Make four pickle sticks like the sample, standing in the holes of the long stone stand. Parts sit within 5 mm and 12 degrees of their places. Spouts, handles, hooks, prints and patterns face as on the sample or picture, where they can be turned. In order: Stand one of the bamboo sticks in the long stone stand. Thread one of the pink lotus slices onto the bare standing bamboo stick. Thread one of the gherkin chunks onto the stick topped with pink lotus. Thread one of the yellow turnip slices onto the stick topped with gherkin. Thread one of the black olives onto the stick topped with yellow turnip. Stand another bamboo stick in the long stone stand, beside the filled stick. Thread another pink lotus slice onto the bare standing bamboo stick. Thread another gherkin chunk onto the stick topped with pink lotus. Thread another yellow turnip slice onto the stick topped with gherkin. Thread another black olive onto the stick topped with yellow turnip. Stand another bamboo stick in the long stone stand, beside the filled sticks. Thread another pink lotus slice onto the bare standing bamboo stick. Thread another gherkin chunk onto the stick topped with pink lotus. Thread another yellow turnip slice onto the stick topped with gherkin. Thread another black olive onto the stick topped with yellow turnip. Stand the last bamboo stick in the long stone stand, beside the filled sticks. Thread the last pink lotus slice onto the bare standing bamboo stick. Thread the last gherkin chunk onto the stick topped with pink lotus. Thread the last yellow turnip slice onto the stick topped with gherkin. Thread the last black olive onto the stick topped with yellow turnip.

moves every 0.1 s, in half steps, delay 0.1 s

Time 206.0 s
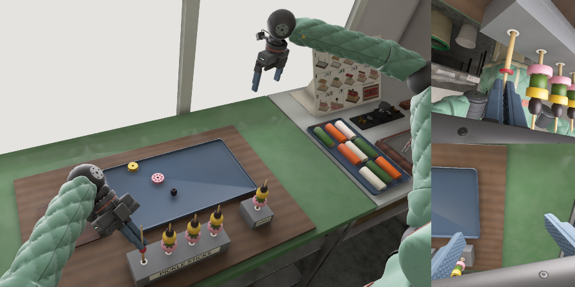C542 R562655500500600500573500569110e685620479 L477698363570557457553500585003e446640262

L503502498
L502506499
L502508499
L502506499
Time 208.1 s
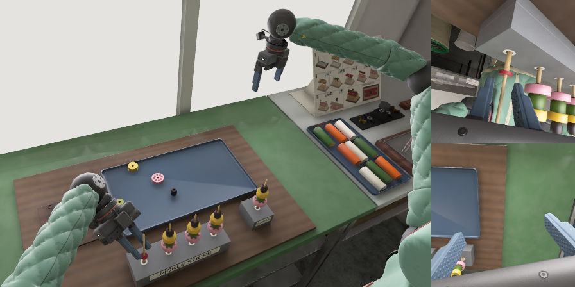C542 R562655500500600500573500569110e686620479 L477706363570557457553500585025e445643263

L489492505
L476484514
L460476530
L453474544501498502531e498492562
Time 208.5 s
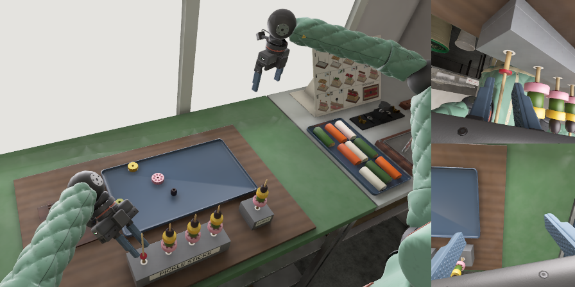C542 R562655500500600500573500569110e686620479 L474704365570557457553500585025e445642266

L467486568502494506500e501486577
L488500593505488514500
L507510606507484517500
L516514610507482517500
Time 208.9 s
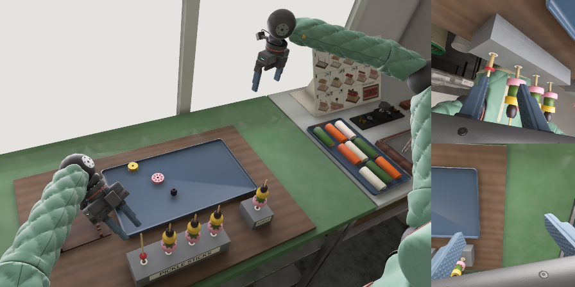C542 R562655500500600500573500569110e686620479 L468702378569561461549501587051e446640276

L520516612507482517500e501520591
L519518610508482519500e503522590
L516518610508482519500
L518516609508482519500
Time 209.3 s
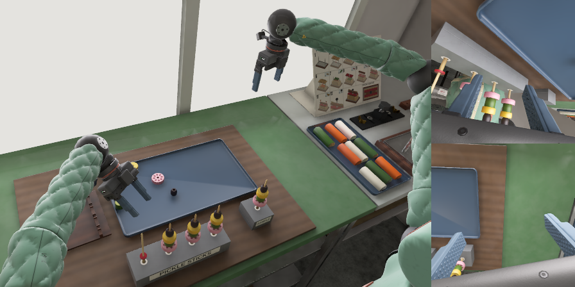C542 R562655500500600500573500569110e686620479 L471707404564572473536502593056e447641296

L518516609508482519500e510528590
L517516611508482519500e512532593
L514516606507482517500e520520593
L513516602507482517500e526508591
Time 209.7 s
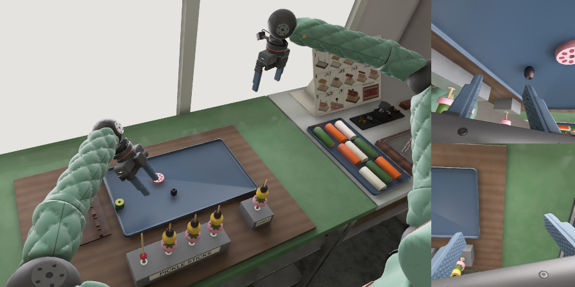C542 R562655500500600500573500569110e686620479 L474710424558580483526502597056e449643308

L512522586506484515500e525508580
L510528568506488513500e521514570
L506530537504492507500
L502528518502496503500
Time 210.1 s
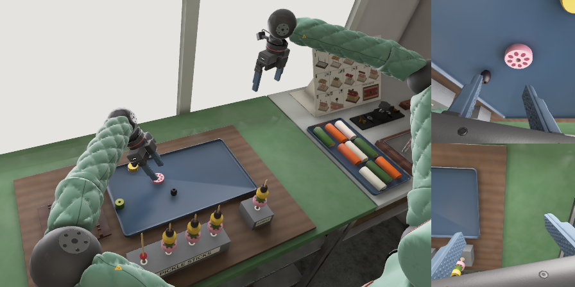C542 R562655500500600500573500569110e686620479 L477714443551586491516501599056e453643322

L499518503
L502510499
hold
hold
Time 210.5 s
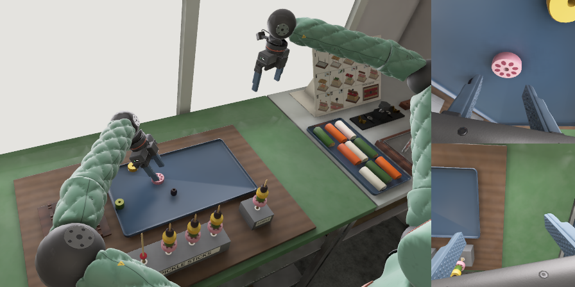C542 R562655500500600500573500569110e686620479 L477719445550586493514500599056e454645324

hold
hold
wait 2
L498498497
hold
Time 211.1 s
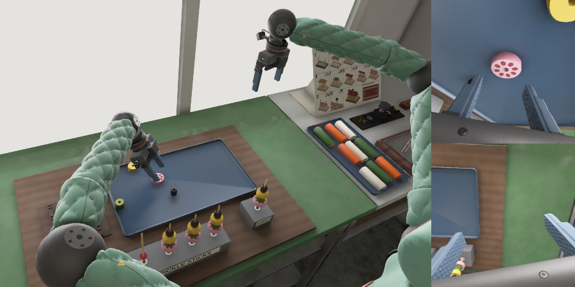C542 R562655500500600500573500569110e686620479 L477719445550586493514500599056e454645324

hold
L499498496
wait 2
L501506497
L499516496500500500494
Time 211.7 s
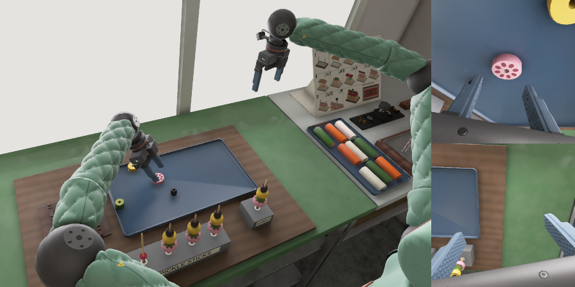C542 R562655500500600500573500569110e686620479 L477720445550586493514500599056e453645324

L499524496
L499526496e502522518
L501522497501500502494e503518519
L501516497e503518519
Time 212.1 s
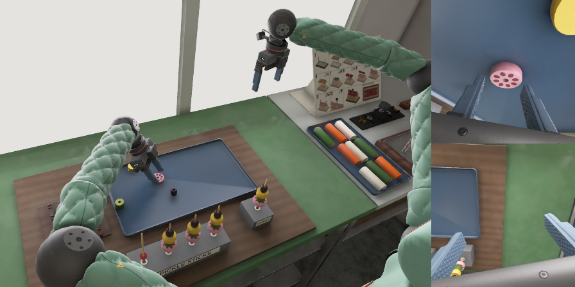C542 R562655500500600500573500569110e686620479 L477725445550586493514500599050e453648324

L501508497500500500494e503518519
hold
L501500497500500500494
hold
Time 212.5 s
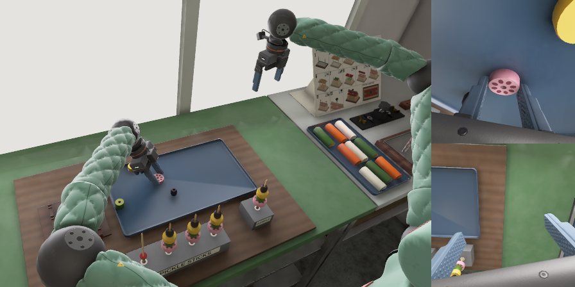C542 R562655500500600500573500569110e686620479 L477727445550587493514500599039e453648325

L501500497500500500495
hold
hold
hold
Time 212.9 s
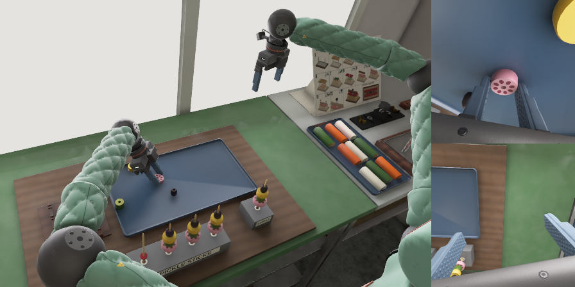C542 R562655500500600500573500569110e686620479 L477727445550587493514500599035e453648325

hold
L501484497
L501466497
L499440496
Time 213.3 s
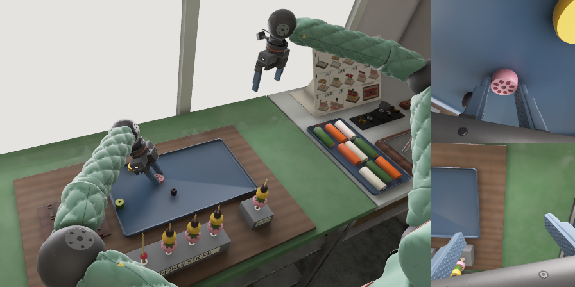C542 R562655500500600500573500569110e686620479 L477725445550587493514500599034e453647324

L499422488e508472497
L496414466502498499500e502464477
L494414444500496500500
L489430420500496500500
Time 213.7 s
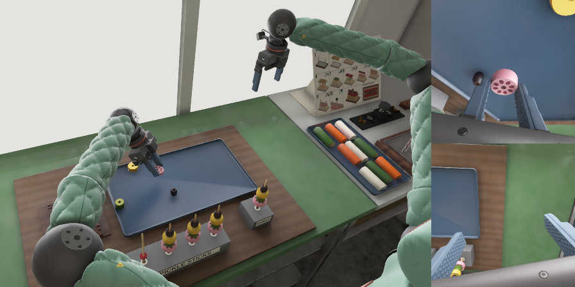C542 R562655500500600500573500569110e686620479 L476710441550587494513500599034e453639316

L488444407500496500500
L485456399500494500500e482488413
L487458398500494500500e487488412
L488458397499496498500e490490410
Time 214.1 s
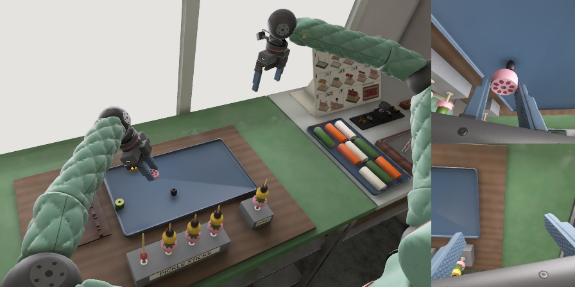C542 R562655500500600500573500569110e686620479 L474699423549587496509500600034e449634295

L487458398499496498500e492496414
L485458396500496500500e494498410
L485460396500494500500e497502410
L487458398e500506411
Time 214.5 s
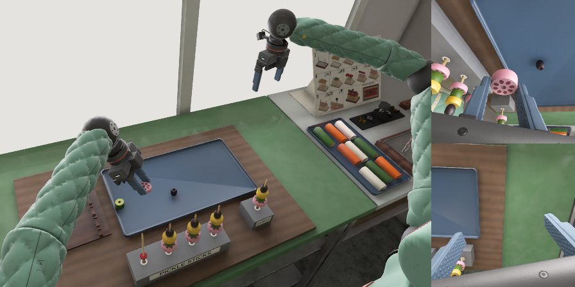C542 R562655500500600500573500569110e686620479 L471692405550587497506500600034e448632279

L487458398499494498500e503508411
L488458397e505510412
L488460400500496500500e508514415
L489462409500496500500e510514426
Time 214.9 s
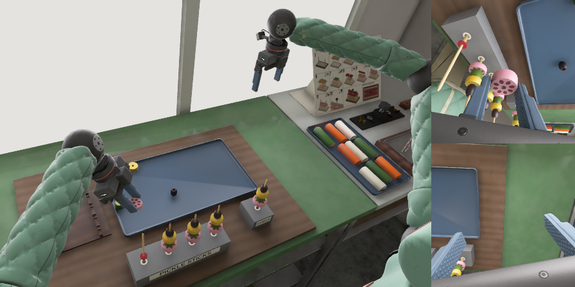C542 R562655500500600500573500569110e686620479 L468684384550587499502499600034e449633257

L491466419498496501500
L495472438497496499500
L496480455
L498486472
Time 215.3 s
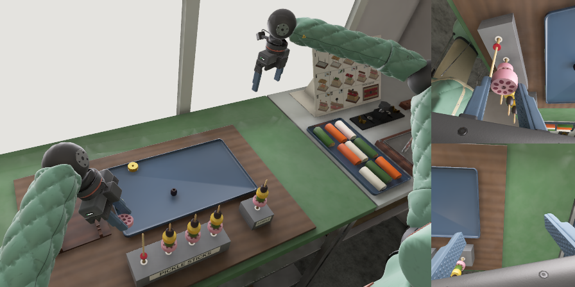C542 R562655500500600500573500569110e685620479 L466678367550587501499500600034e451636241

L500490483500500500500
L500492490
hold
hold
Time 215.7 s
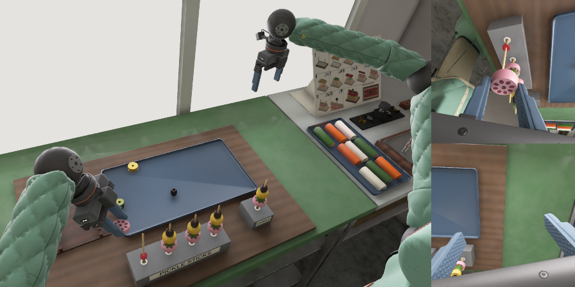C542 R562655500500600500573500569110e685620479 L465676363550587501498500600034e452638236

hold
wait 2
L506498501
L507498503
hold
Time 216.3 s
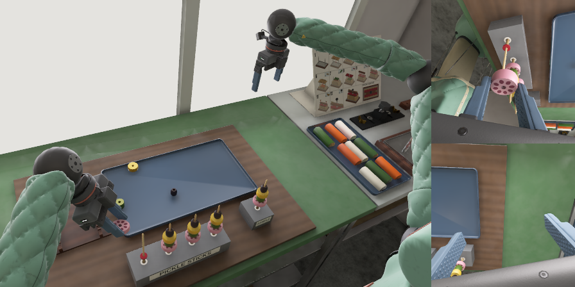C542 R562655500500600500573500569110e685620479 L465676363550587501499500600034e452638237

hold
hold
L519498499
L538498499
L553500500
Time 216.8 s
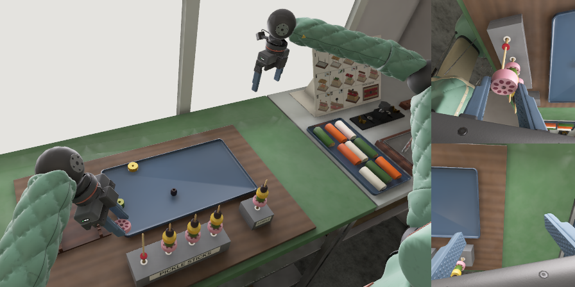C542 R562655500500600500573500569110e685620479 L467676363550587501499500600034e452638236

L556500501e500490510
L546506500
L530510499
L513518498
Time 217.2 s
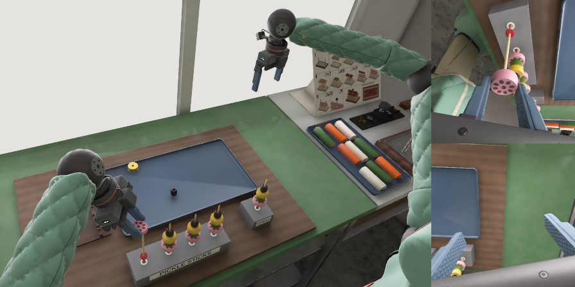C542 R562655500500600500573500569110e685620479 L476677363550587501499500600034e452636236

L504520499
L502520499
L503518498500500500518
hold
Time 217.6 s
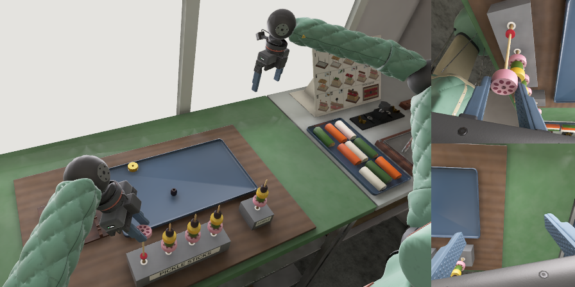C542 R562655500500600500573500569110e685620479 L478682363550586501499500600034e452639236

hold
hold
hold
hold
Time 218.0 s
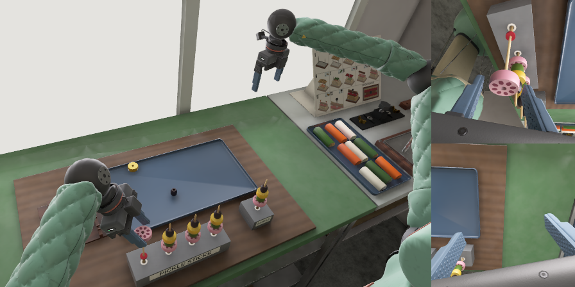C542 R562655500500600500573500569110e685620479 L478683363550586501499500600052e452639236

L500482500500500514500
L497468499500500529500
L500464500499500537500e510456515
L502474499500500539463e511456517
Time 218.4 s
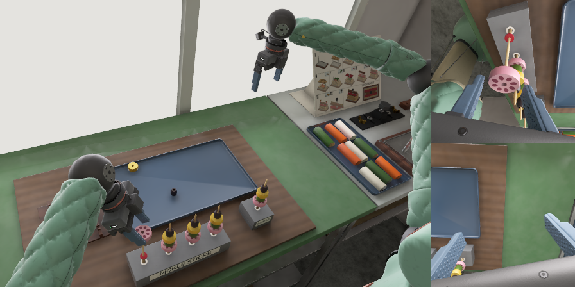C542 R561655500500600500573500569110e685620479 L477680363542591501499500600052e453636236

L502486499500500539500
L500496500499500537500
L499504498499500537500
L499506498499500534500
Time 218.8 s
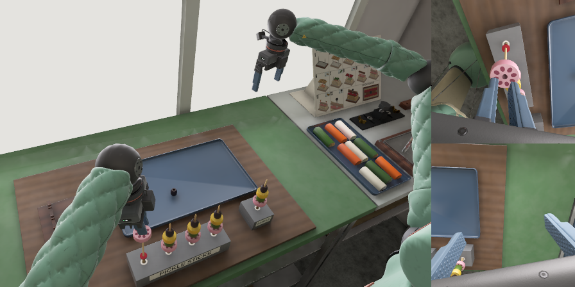C542 R562655500500600500573500569110e685620479 L477678363516599500498500600015e455629237

L499502498500500522500
hold
hold
hold
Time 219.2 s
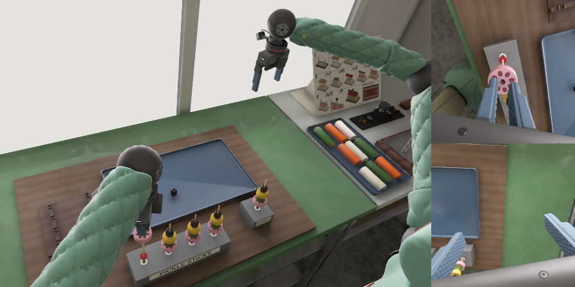C542 R562655500500600500573500569110e685620479 L477679364500600500498500600015e456626238

hold
L503498498
L502500496
hold
hold
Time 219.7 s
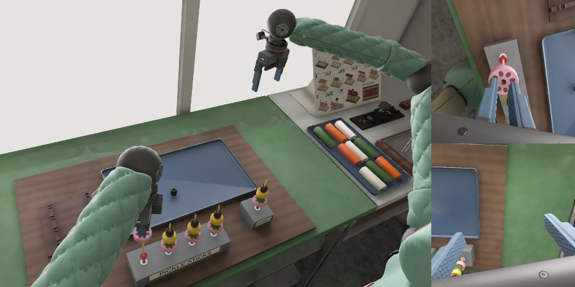C542 R562655500500600500573500569110e685620479 L477679363500600500499500600015e456626238

hold
L503506501
L503516501
L503522501e495502513
L502526499e495502513
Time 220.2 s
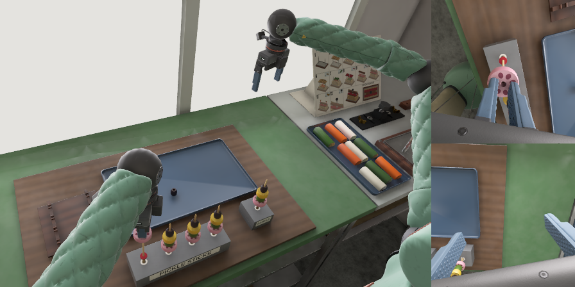C542 R562655500500600500573500569110e685620479 L477682363500600500499500600015e456627238

L502534499
L501544497
L501552497
L499554498
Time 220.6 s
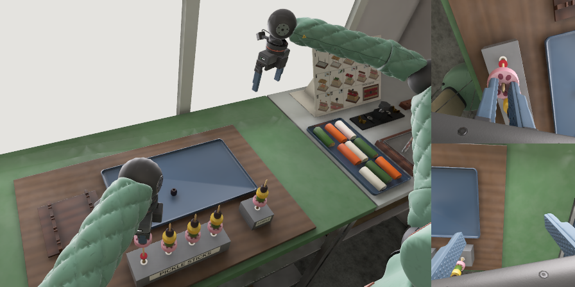C542 R562655500500600500573500569110e685620479 L477688363500600500499500600015e455628239

L501554497e490516514
L501554497e492514513
L502546496
L501534497
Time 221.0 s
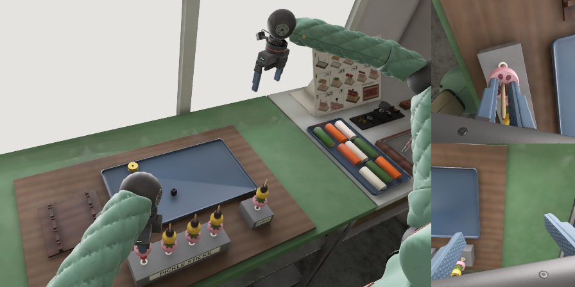C542 R562655500500600500573500569110e685620479 L477699363500600500499500600015e453631239

L501518497
hold
hold
hold
L503496498500500490500
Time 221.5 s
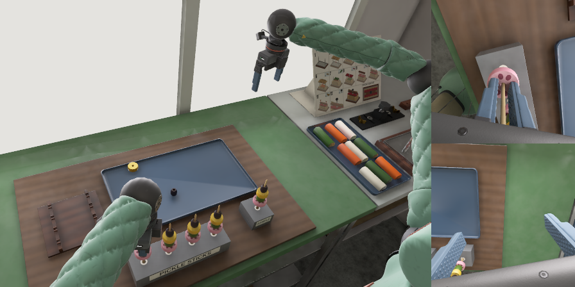C542 R562655500500600500573500569110e685620479 L477702363500600500499500600015e453633239

L504492499499500481500
L504490499500500471500
L506492498501500466500
L508494497503500462500
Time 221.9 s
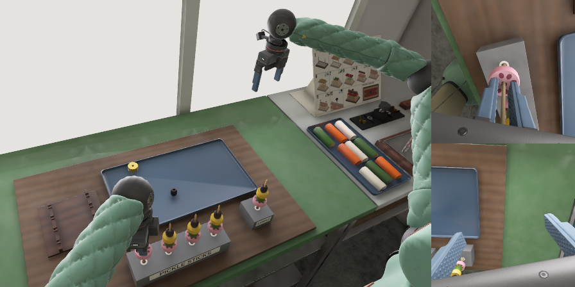C542 R562655500500600500573500569110e685620479 L477701363515599500499500600015e452637238

L509494499501500463500
L509496499501500466500e491518508
L507498500501500473500
L504506499500500483500
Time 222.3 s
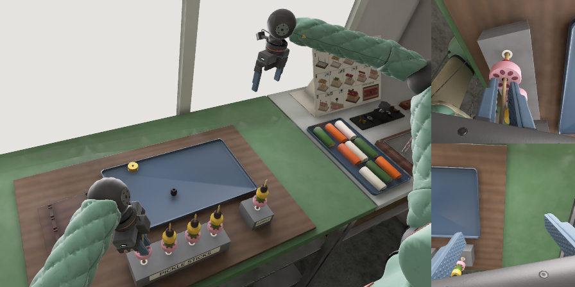C542 R562655500500600500573500569110e685620479 L478701363537593501499500600015e451641237

L503514498
L503522498
L503526498
L502518499
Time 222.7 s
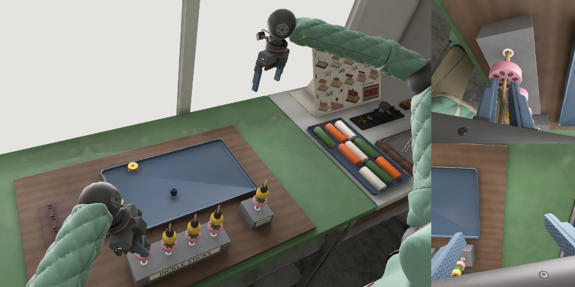C542 R562655500500600500573500569110e685620479 L479704363544590501499500600015e450644236

hold
L502504499
hold
L502500499
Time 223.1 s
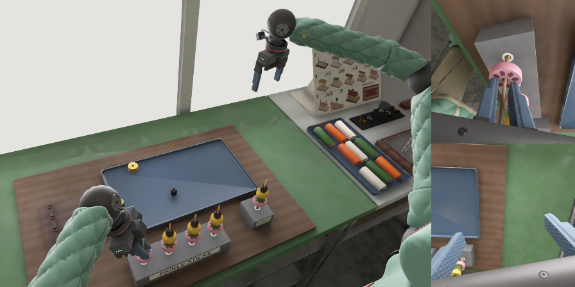C542 R562655500500600500573500569110e685620479 L479706363544590501499500600015e450645236

L502494499
L499486498
L487478499
L470476499
L448476501500498500500e498490516
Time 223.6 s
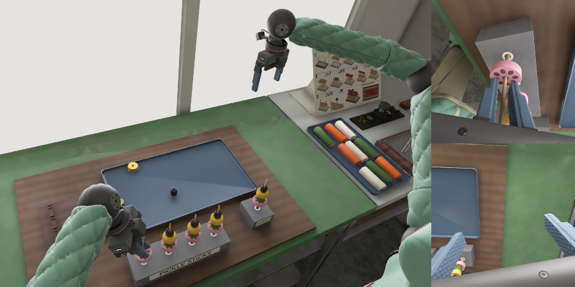C542 R562655500500600500573500569110e685620479 L478704363544590501499500600015e450644236

L434476513500496500525
L438490547500492500500
L451510581501488497500
L465524601501486497500e479486608
